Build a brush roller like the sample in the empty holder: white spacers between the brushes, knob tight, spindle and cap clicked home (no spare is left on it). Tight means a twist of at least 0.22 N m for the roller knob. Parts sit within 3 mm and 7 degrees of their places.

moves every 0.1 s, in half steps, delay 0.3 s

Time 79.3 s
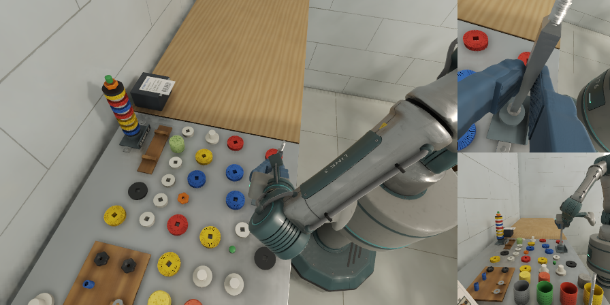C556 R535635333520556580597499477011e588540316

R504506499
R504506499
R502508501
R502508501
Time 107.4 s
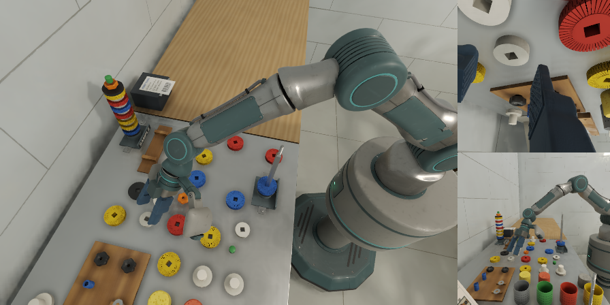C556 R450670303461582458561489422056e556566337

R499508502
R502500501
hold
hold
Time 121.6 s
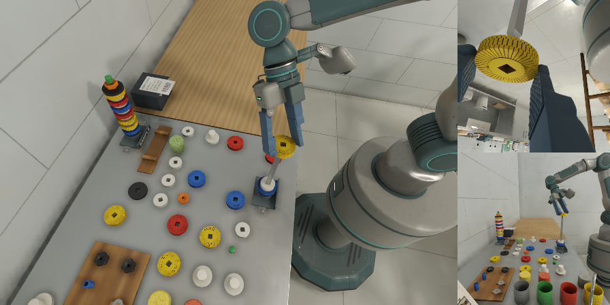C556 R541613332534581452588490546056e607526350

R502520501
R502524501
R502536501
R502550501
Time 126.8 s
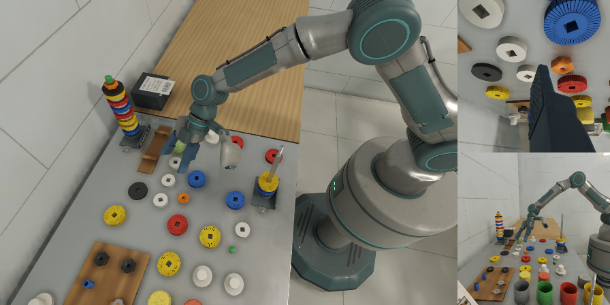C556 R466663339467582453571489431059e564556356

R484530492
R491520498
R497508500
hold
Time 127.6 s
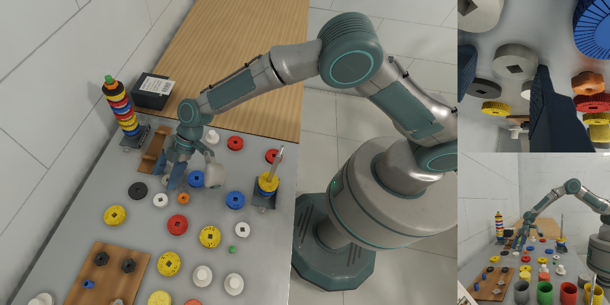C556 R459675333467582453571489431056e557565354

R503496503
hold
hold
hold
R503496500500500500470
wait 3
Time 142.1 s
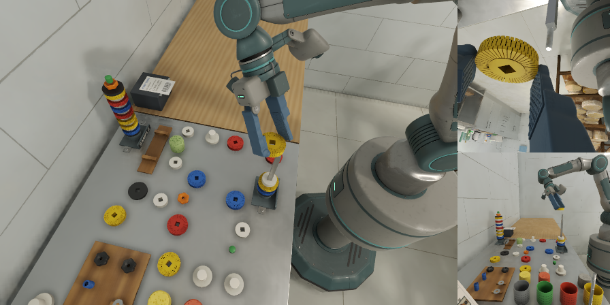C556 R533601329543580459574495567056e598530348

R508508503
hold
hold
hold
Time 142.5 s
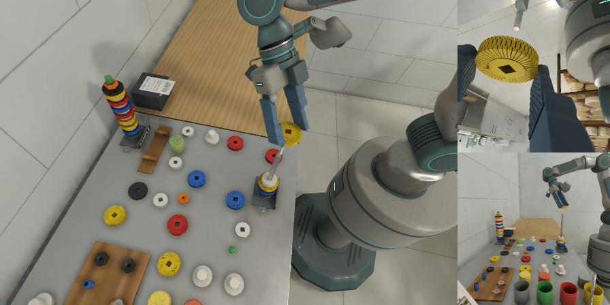C556 R540600333543581460577491564056e605527349

R502510501
R502524501
R502534501
R502540501
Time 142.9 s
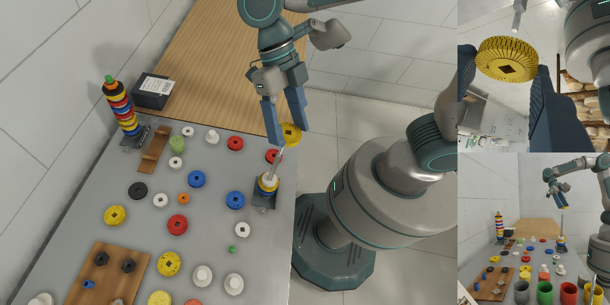C556 R540602334543581460577491564056e605527349

R502540501
R502536501
R502534501
R504534501
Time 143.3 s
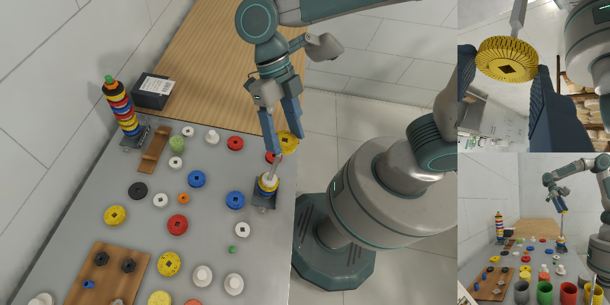C556 R540609334543581460576491564056e603528349

R504528501
R503520499
R502518501
R502518501
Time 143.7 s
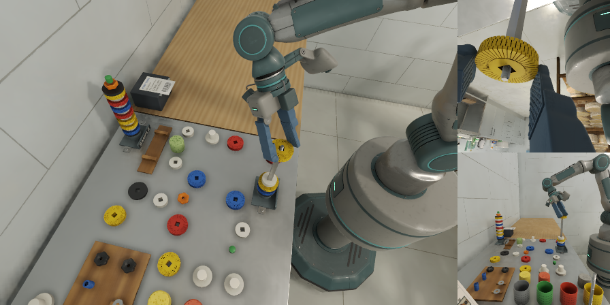C556 R540617334543581460576491564056e600529349

R502524501
R503534499
R503552499
R502568501
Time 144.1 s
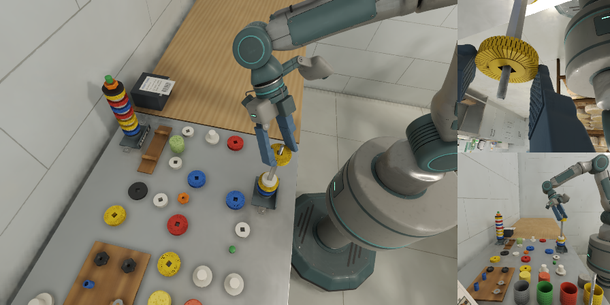C556 R540621334543581460576491564056e599530349

R502578501
R503578502
R504566501
R503550499
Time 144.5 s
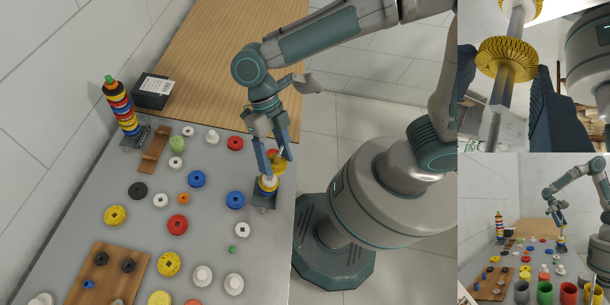C556 R540634334543581460576491564056e594532350

R502534501
R502522501
R502510501
hold
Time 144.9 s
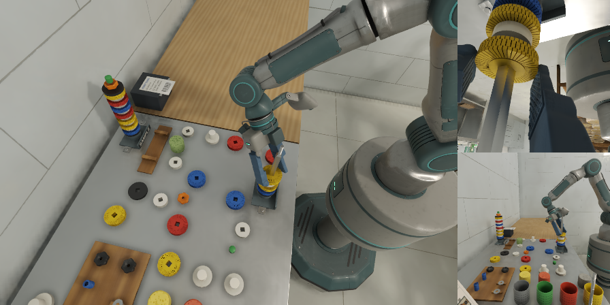C556 R541648334543581460576491564056e587536351

hold
hold
R503496499500500500516
hold
hold
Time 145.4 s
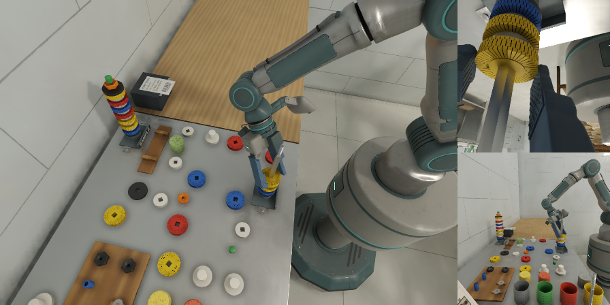C556 R541650334543581460577491564056e586537351

R503498502
hold
R502498501
R499494504
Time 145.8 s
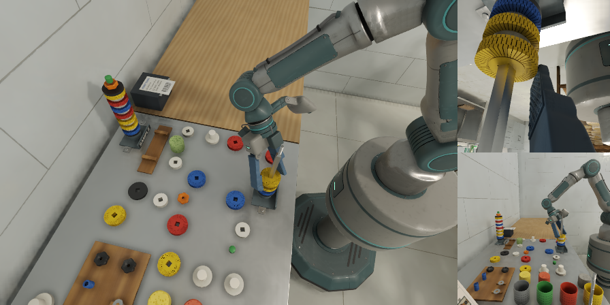C556 R541650334543581460576491564072e586537351

R497486515
R487474530
R472462544
R455464554500510500500
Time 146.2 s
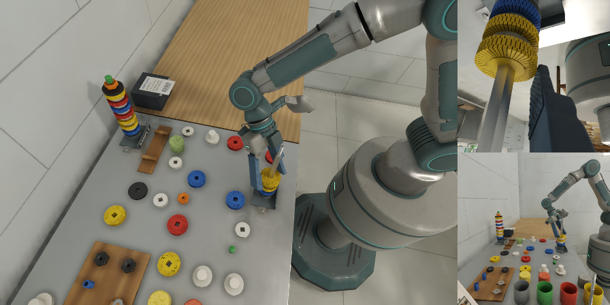C556 R540649334543581460576491564072e586537351

R440480563503526499500
R423502574504546501500
R411520585506566501500
R408528597508578501500
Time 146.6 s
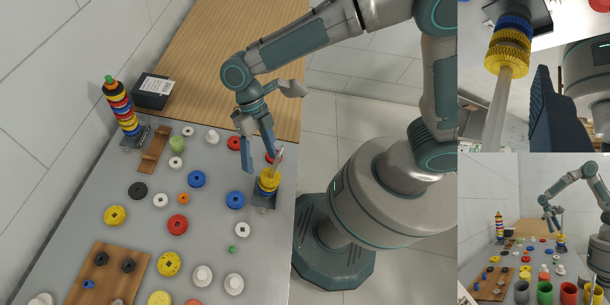C556 R531643346540581457582490557072e584539357

R410530606508582502500
R408528610508582503500
R407524609504582504500
R406522598501574504500
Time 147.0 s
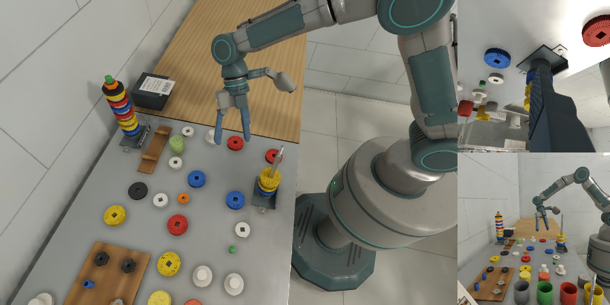C556 R514647363518584448598488515072e580544366

R408520583496562506500
R418522564494548505500
R433524544491536505500
R453526524494524505500
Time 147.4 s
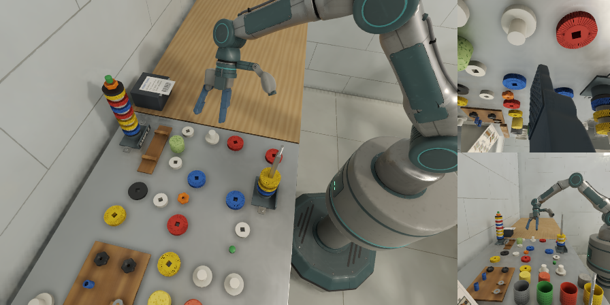C556 R494653384488585448591489461072e576551378

R472524507498512504500
R487516498500504503500
hold
R501500499
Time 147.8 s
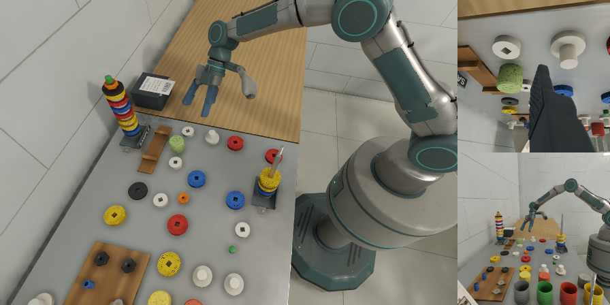C556 R481659393474581448580488442072e571560385

hold
hold
hold
hold
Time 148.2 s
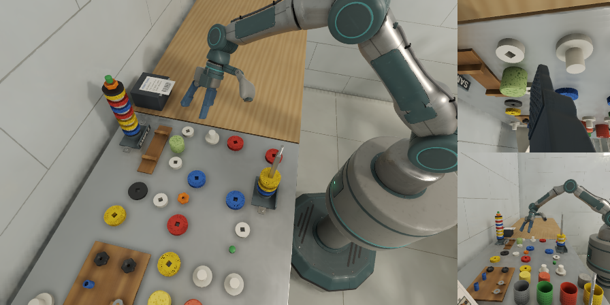C556 R480660393473581448580489441072e570561385

R500498497
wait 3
R495506488500500500484
R485516478
R473530465
R468538459
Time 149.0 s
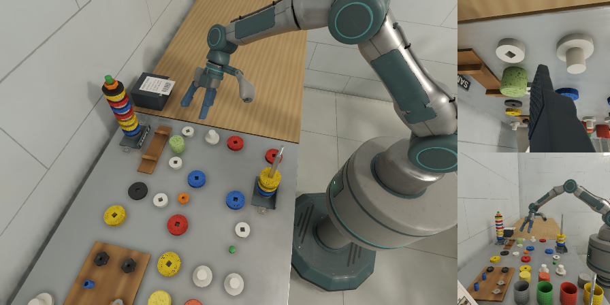C556 R480661393473581448580489441072e570561385

R470544462
R477540475
R485530487
R490520495
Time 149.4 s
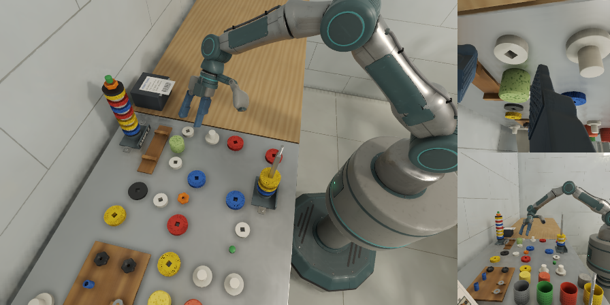C556 R474668385474581448580489441056e564567382

R497510500
hold
hold
R503498500500502500470
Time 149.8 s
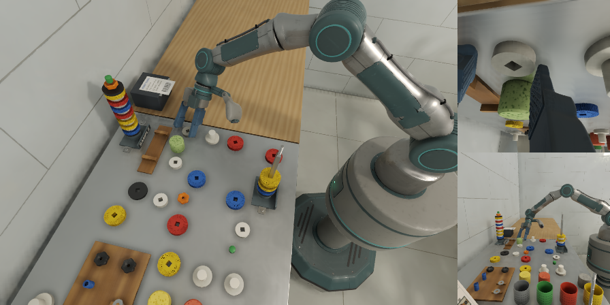C556 R470675383473581448580489441056e561571382

hold
hold
R503498500500500500500
hold
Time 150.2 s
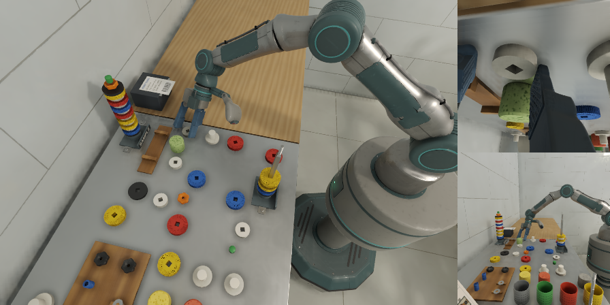C556 R470675383473581449580489441056e561571382

hold
R501490499
R501478499
R506460495500498500500
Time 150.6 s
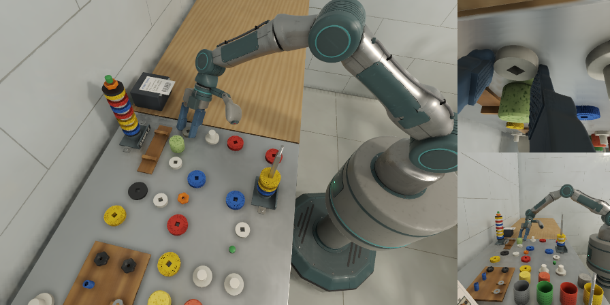C556 R470675383473581449580489441040e561571382

R516444488500494497500
R539432475502486496500
R563424459502478493500
R581418444503470495500
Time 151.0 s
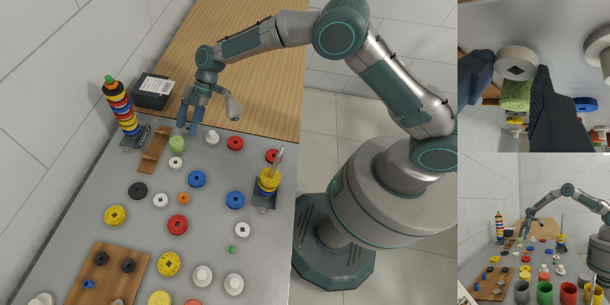C556 R472668382474582448581488442040e564567380

R590416436503462498500
R594412436502456503500
R591410438502454508500
R589410435502452513500
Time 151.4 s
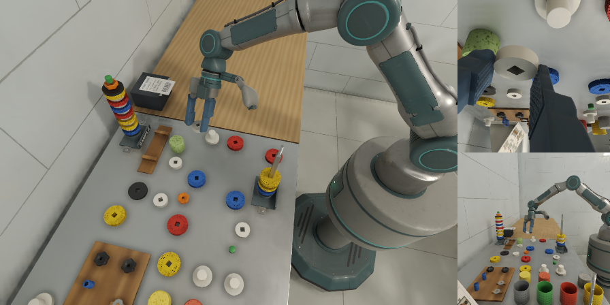C556 R487651371487583446590488459040e573552373

R587410433502450516500
R585408431501450520500
R585408431498452520500
R584410428496454516500
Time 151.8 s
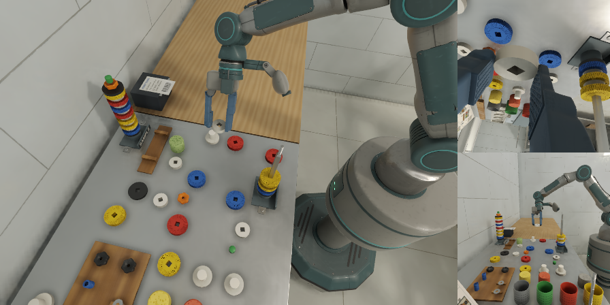C556 R505633358497584445600498491040e588537364

R584414428497460510500
R579420430498468499500
R573428437498478487500
R562440448500486478500
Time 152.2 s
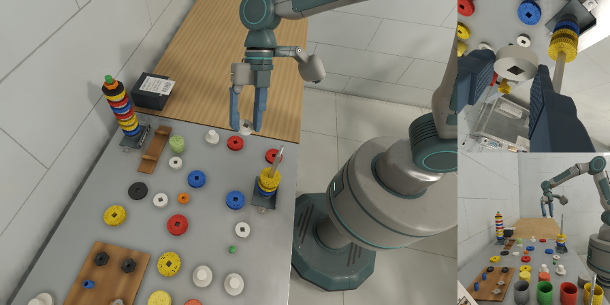C556 R522614343504583444597510523040e605527355

R552452458502494475500
R539470470505500476500
R525490481504502482500
R515500492501500490500
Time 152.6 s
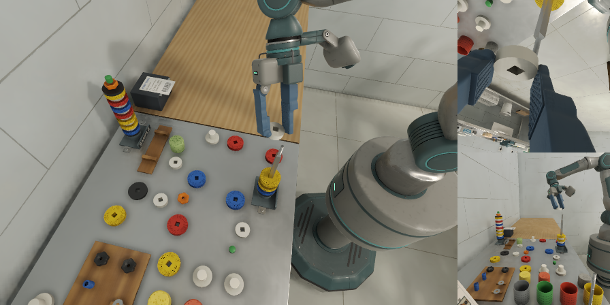C556 R535602332521582447594498533040e613525350

R507500498
R504498501500500500500
hold
R502498500
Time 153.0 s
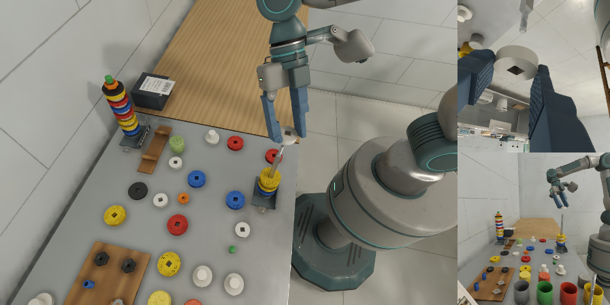C556 R539601330528581448594489533040e612525349

hold
hold
hold
hold
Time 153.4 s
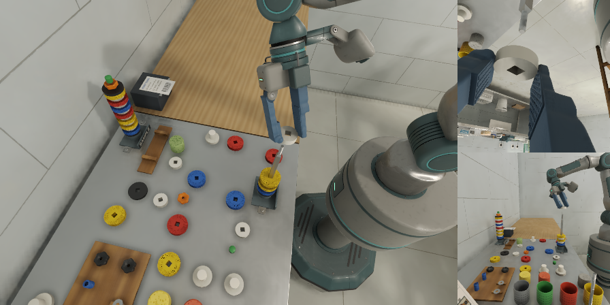C556 R539601330527581448594489533040e612525349

R502512502
R501526504
R501538504500498500500
R503542503
R504544501
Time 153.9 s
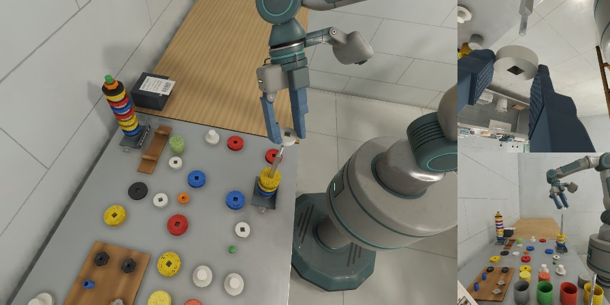C556 R538604330527581448594489533040e611525349

R504540501
R502536500
R502534500
R502526500
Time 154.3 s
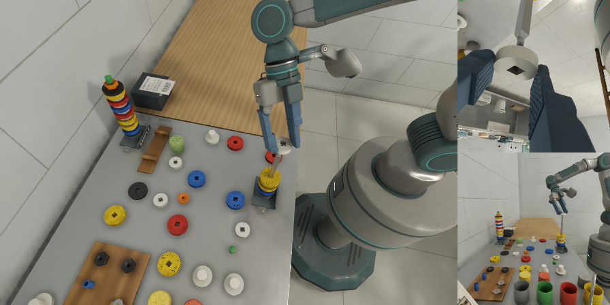C556 R539613330528581448594489534040e608526350

R502520500
R504518501
R504524501
R502536500
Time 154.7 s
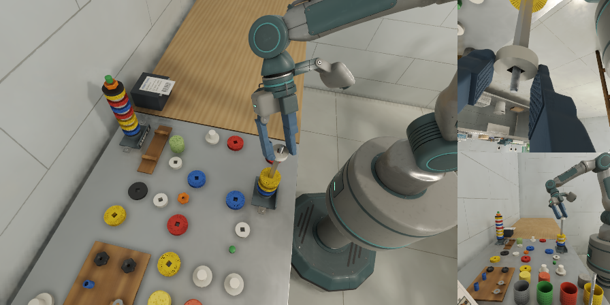C556 R539620330528581448594489533040e606527350

R502550500
R502566500
R502578500
R502574500
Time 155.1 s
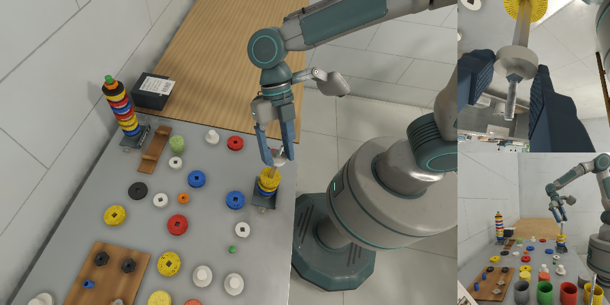C556 R539628330528581448594489534040e602528351

R502558500
R502540500
R502526500
hold
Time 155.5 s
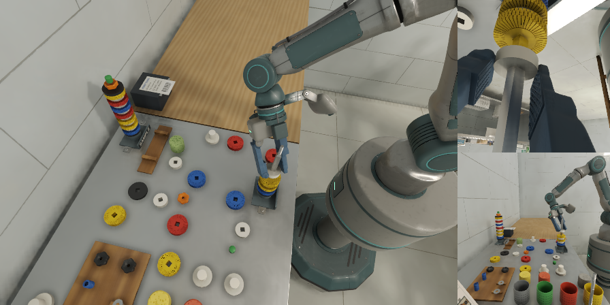C556 R539643330528581448594489534040e595532352

R502500500
R502498500
hold
R502498500500500500532
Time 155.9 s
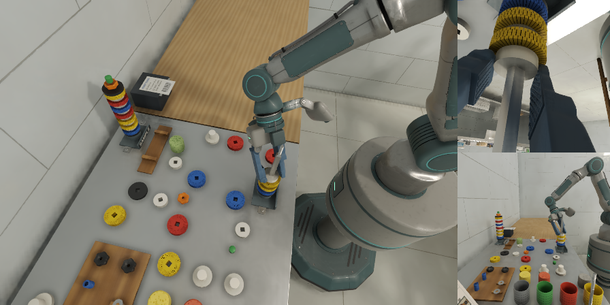C556 R539647330528581449594489533040e593533352

hold
hold
R502498500
R501496502
R502492511
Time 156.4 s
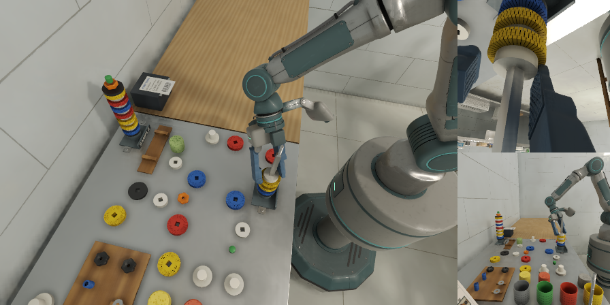C556 R539647330528581449594489533066e593533352

R501484521
R496470536
R490464549
R488474557500498498500
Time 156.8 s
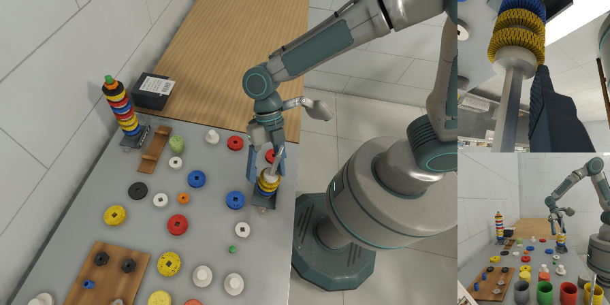C556 R539646332528581449594489533072e593533352

R494494558499496494500
R504526561498492489500
R515550569499486487500
R523556581499476496500
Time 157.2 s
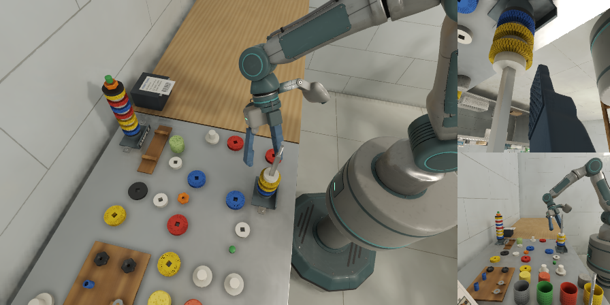C556 R536641344530580449593487535072e592534357

R526546590499470506500
R527530597499470510500
R522520596500474511500
R517522578500482509500
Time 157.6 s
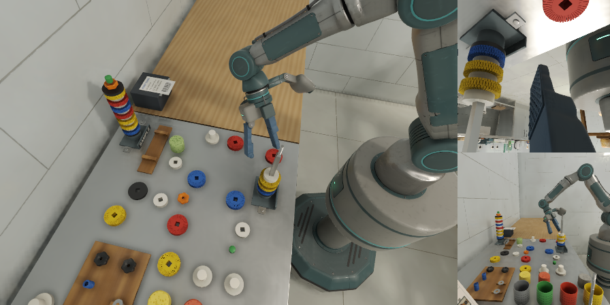C556 R540651360540578452586485549072e584541365

R514528555501490507500
R511528528502496504500
R509520508
R504510500
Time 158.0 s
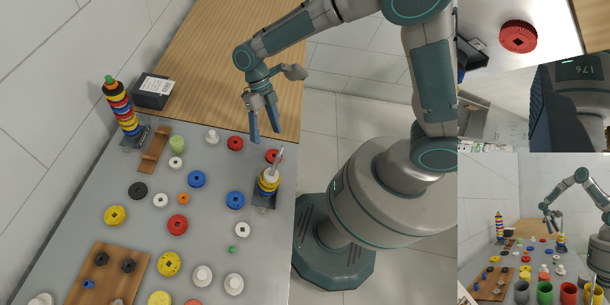C556 R544656376542580457580491560072e583543371

hold
R501498498
hold
hold
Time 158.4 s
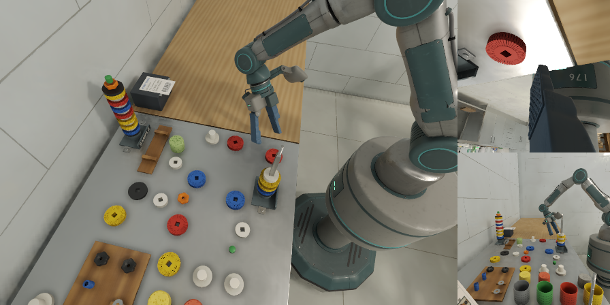C556 R545660378541581458579491561072e582545374

hold
R509506489
R517516477
R525528464
R529538457
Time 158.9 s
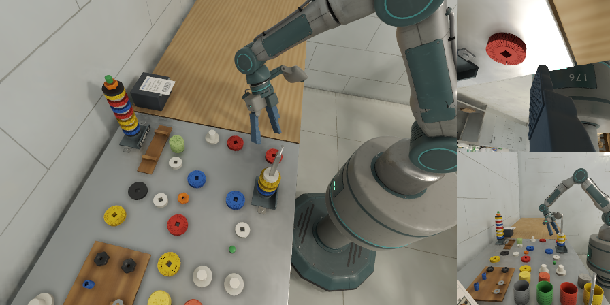C556 R545661377541581458579491561072e582544373

R527544460
R519540470
R510532480
R503522488
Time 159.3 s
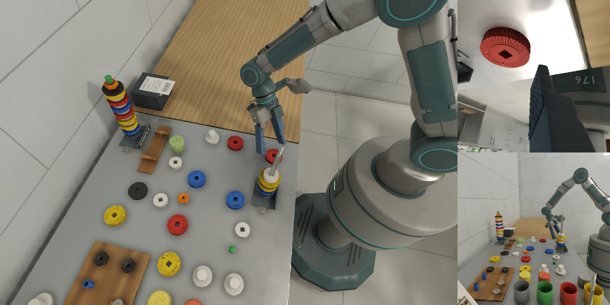C556 R551669369541581458579491561072e581544371

R501510494
R502502497
hold
hold
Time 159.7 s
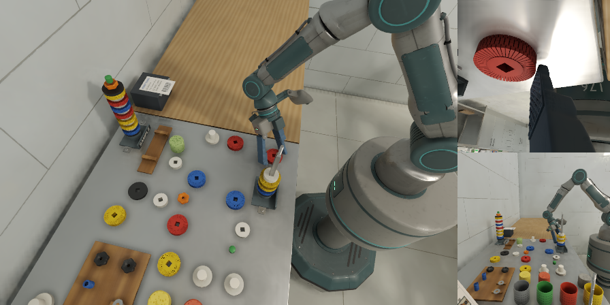C556 R552674366542581458579491561072e578546371

R500498500500498500470
hold
hold
R503496499
hold
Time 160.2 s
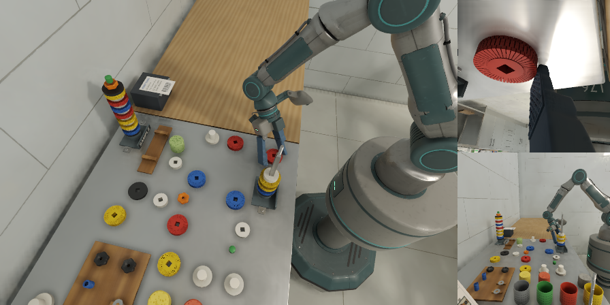C556 R551674366542581458579491561072e578547371

hold
R503496499
R503486499
R500470500
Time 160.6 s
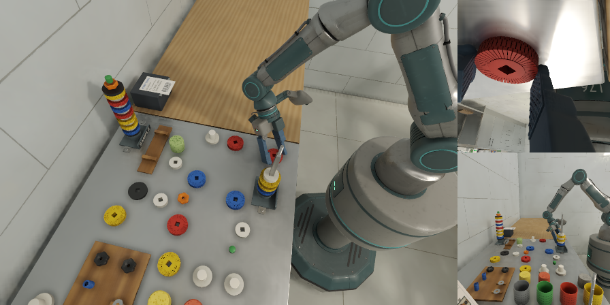C556 R552674366542581458579491561056e578546371

R498446499502500501500
R495422497
R492396490506502502500
R489380484511502502500
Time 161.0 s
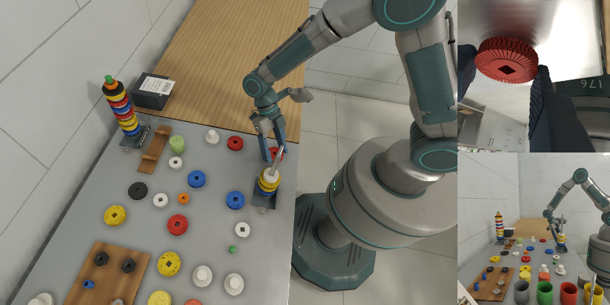C556 R551668366542581459579491561056e582543369

R487372475515504502500
R487370467515508502500
R491370460510514499500
R495372451503518495500
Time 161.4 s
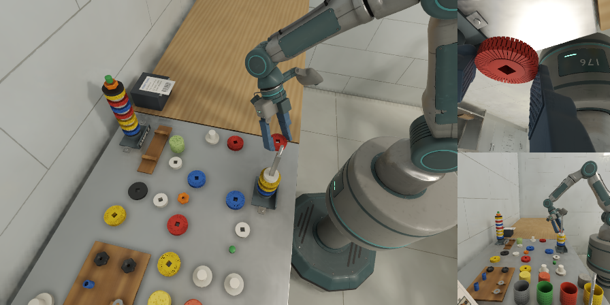C556 R549645363539585465580488559056e596533361

R489376441491522491500
R484382432483522490500
R479402426481516493500
R480424422484510499500
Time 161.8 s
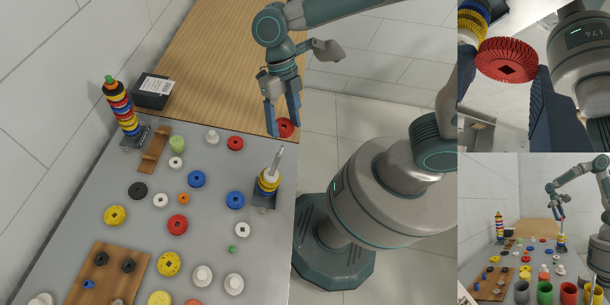C556 R546618353537586464586483548056e608527354

R483450426488504505500
R488468438491502508500
R493490458
R498504476497500503500
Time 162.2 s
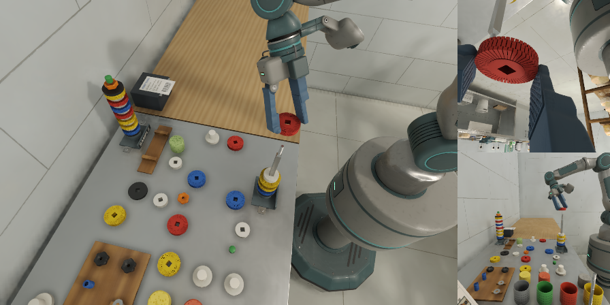C556 R542601338535581453589487543056e610525351

hold
R503502499499500502500
R502498501
hold
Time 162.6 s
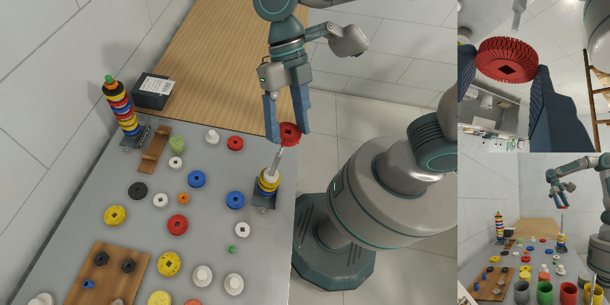C556 R541601331532581451590490543056e611525349

R502500501
R504512501
R503524503
R501534503
